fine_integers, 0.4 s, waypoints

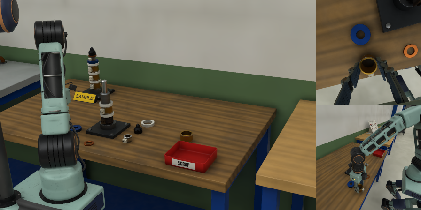R 408 298 36, 0 0 -100, -2 -100 0, 49. Base. Camera -904 -821 818, 82 42 -38, 44 -90 -4
40828,29813,3639,31406,-382,26,4911,0,0,0

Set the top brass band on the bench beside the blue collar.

40829,29812,3639,31411,-389,7,6530,0,8,2
